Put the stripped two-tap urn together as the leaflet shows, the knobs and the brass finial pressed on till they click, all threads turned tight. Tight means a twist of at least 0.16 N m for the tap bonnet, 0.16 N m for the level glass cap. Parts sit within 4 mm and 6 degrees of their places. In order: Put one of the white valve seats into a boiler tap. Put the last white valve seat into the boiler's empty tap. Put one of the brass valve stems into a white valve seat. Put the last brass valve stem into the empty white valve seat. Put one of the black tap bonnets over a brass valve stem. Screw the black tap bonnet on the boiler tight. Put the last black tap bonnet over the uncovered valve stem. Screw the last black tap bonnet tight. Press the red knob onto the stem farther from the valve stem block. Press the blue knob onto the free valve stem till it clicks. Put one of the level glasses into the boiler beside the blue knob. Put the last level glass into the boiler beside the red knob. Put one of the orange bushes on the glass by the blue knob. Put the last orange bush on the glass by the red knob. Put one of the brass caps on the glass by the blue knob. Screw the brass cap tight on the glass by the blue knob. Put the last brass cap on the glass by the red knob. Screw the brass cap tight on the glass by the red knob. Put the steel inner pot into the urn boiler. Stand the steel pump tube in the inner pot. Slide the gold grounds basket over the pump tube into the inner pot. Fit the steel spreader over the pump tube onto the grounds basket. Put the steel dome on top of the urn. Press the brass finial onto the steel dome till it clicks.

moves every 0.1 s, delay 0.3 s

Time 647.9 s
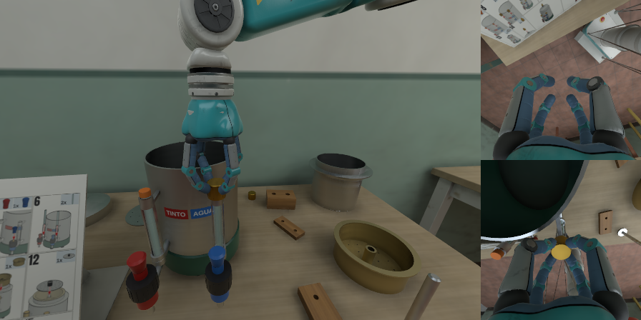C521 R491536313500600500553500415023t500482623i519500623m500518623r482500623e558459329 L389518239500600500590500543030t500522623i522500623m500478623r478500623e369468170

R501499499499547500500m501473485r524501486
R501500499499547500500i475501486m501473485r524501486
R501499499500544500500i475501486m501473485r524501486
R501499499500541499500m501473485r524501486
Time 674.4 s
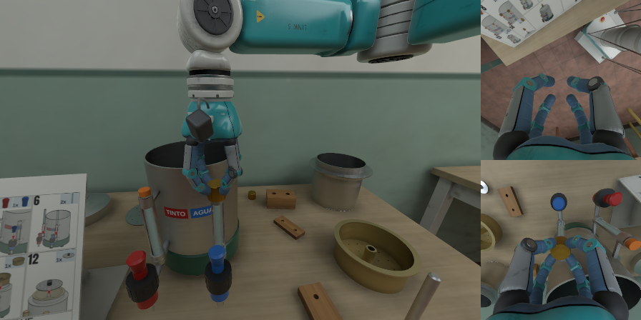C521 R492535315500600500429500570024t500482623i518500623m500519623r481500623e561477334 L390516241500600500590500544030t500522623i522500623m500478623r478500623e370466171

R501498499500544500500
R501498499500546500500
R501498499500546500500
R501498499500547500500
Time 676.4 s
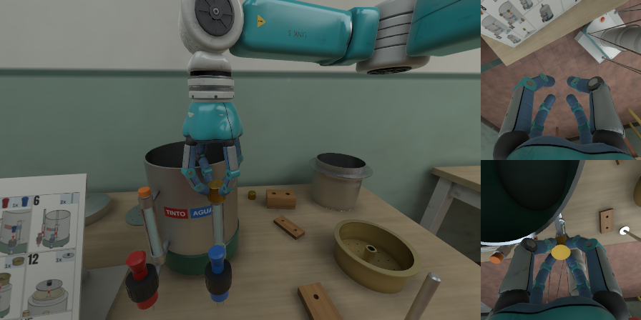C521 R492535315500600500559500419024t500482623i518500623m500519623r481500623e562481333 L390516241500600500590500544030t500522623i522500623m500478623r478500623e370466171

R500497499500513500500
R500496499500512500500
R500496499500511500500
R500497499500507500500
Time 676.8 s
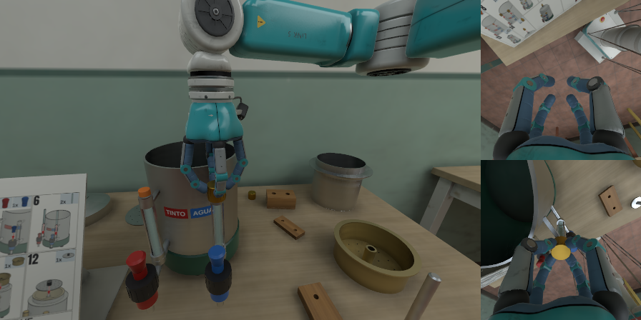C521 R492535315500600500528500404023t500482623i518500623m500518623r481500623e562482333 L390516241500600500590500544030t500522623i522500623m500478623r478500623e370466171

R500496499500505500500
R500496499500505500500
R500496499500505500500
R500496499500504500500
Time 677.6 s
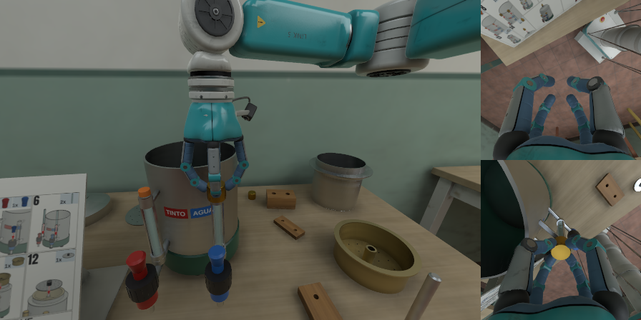C521 R492535315500600500510500401023t500482623i518500623m500519623r481500623e562482333 L390516241500600500590500544030t500522623i522500623m500478623r478500623e370466171

R500497499500505500500
R500497499500505500500
R500496499500505500500
R500496499500505500500
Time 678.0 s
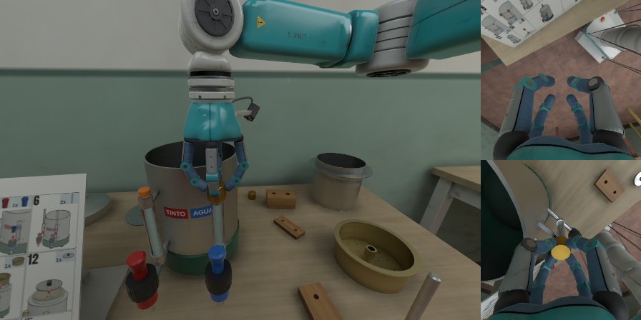C521 R492535315500600500504500400023t500482623i518500623m500519623r481500623e562482333 L390516241500600500590500544030t500522623i522500623m500478623r478500623e370466171

R500497499500505500500
R500498499500499500500
hold
hold
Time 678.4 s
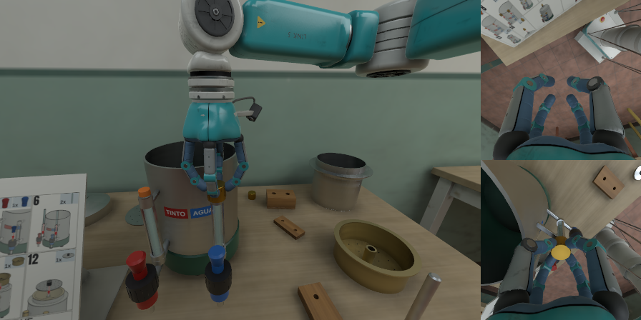C521 R492535315500600499498499400023t500482623i518500623m500519623r481500623e562482333 L390516241500600500590500544030t500522623i522500623m500478623r478500623e370466171

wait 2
Rt500511494i485500492m500484492r516500492
Rt500502499i497500499m500497499r503500499
Rt500499500i501500500m500501500r499500500
Rt500498500i502500500m500502500r498500500
R501499499t500497500i503500500m500503500r497500500
Rt500495500i504500500m500504500r495500500
Ri504500500m500504500
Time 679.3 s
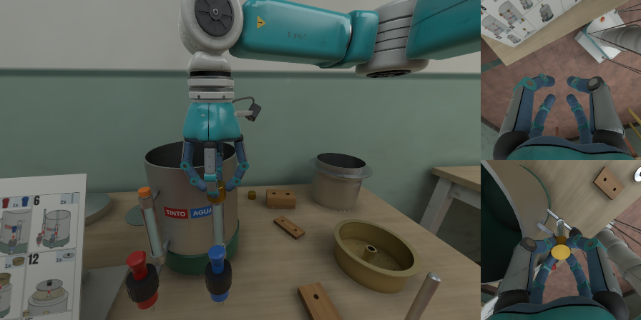C521 R492535315500600499500499400027t500480623i520500623m500521624r480500623e562482333 L390516241500600500590500544030t500522623i522500623m500478623r478500623e370466171

hold
hold
hold
hold
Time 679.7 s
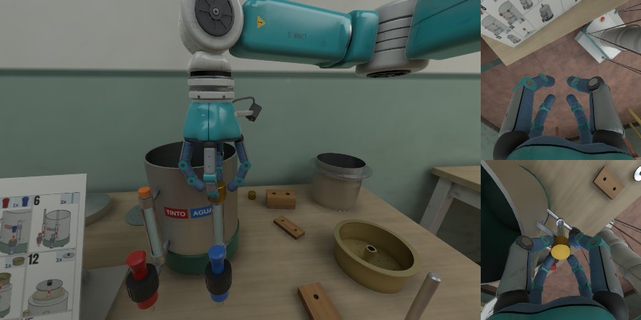C521 R492535315500600499500499400036t500475623i524500623m500524623r475500623e562482333 L390516241500600500590500544030t500522623i522500623m500478623r478500623e370466171

hold
R500494499
R501487500
R504478502
R509473505
R520473512500498500500
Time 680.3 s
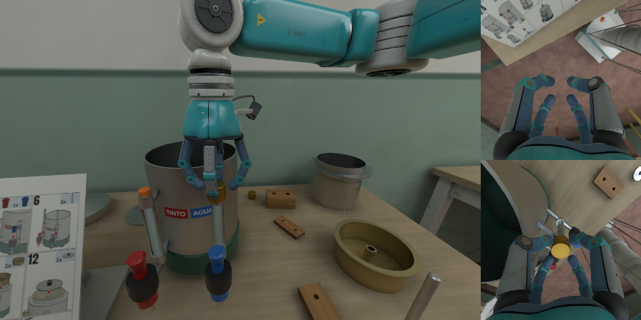C521 R492533315500600499500499400037t500475623i525500623m500525624r475500623e562481334 L390516241500600500590500544030t500522623i522500623m500478623r478500623e370466171

R532476520
R538482523500498500500
R539488522500497500500
R533493518
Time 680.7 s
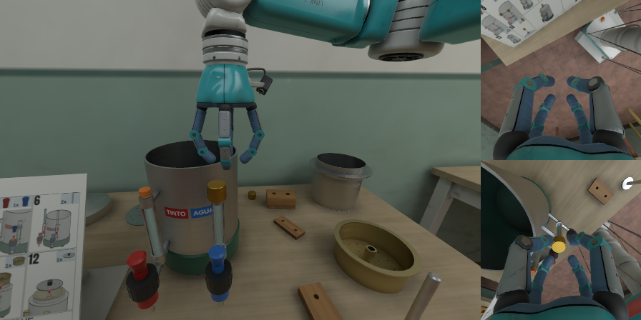C521 R499523319500600500501500400037t500475623i525500623m500525624r475500623e567476334 L390516241500600500590500544030t500522623i522500623m500478623r478500623e370466171

R525496514
R517497509
R511498505
R505499502
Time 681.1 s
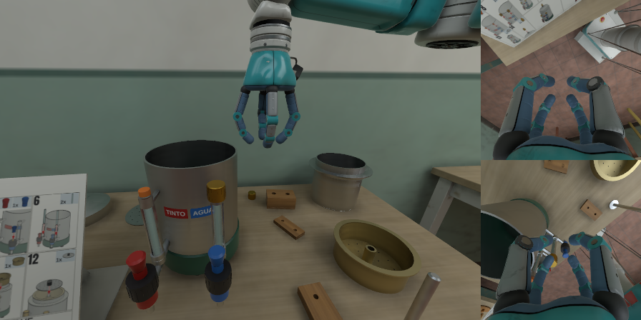C521 R514519329500600500504500400037t500475623i525500623m500525624r475500623e584472332 L390516241500600500590500544030t500522623i522500623m500478623r478500623e370466171

R502499500501500500500
hold
hold
B500500501
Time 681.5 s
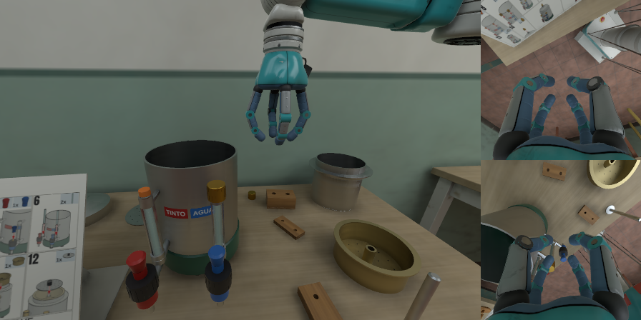C521 R518519331500600500504500400037t500475623i525500623m500525624r475500623e590471330 L390516241500600500590500544030t500522623i522500623m500478623r478500623e370466171

B500500508
B501500521
R499498499 B502500537
L500499498 B502501551
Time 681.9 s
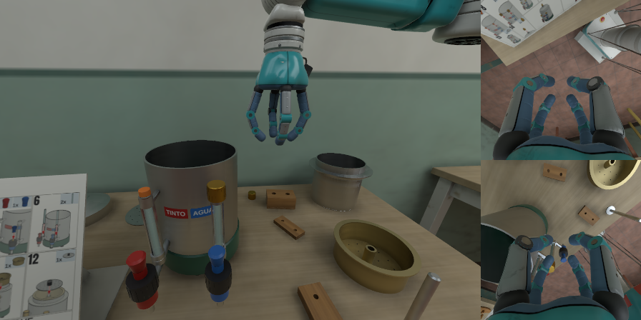C521 R518519331500600500504500400037t500475623i525500623m500525624r475500623e590471330 L390516241500600500590500544030t500522623i522500623m500478623r478500623e370466171

B502503560
R499500500500499500500 L500499499 B503504567
B504506568
B504508568
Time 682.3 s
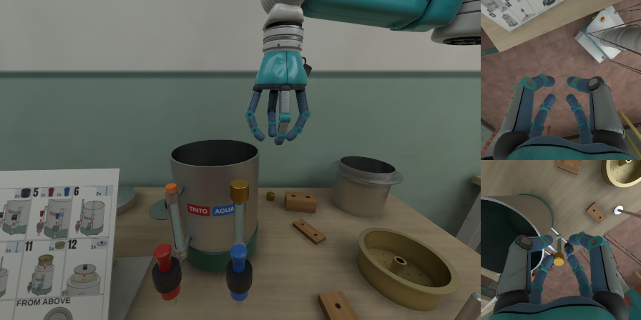C521 R513518332500600500505500400037t500475623i525500623m500525624r475500623e588471330 L386516240500600500589500545030t500522623i522500623m500478623r478500623e366466174

L499499500 B504511561
B503513551
B502515538
L501499500 B502517528
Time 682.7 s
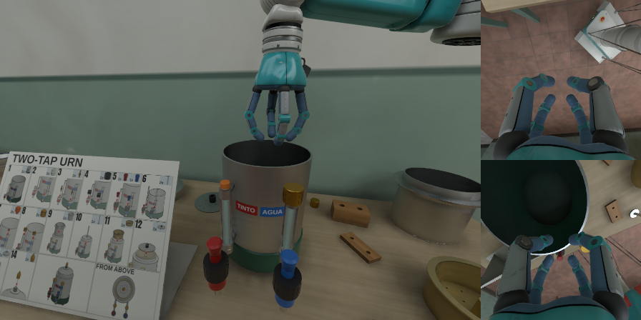C521 R514519332500600500506500400037t500475623i525500623m500525624r475500623e589471330 L387516240500600500589500545030t500522623i522500623m500478623r478500623e368466174

R501498500 B501518517
hold
R502498499500501500500 L501498500
hold
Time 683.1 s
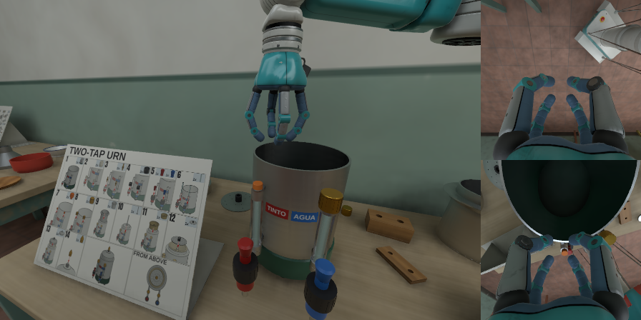C521 R515518329500600500504500400037t500475623i525500623m500525624r475500623e588470327 L387515240500600500590500543030t500522623i522500623m500478623r478500623e367466171

hold
hold
hold
R501499499
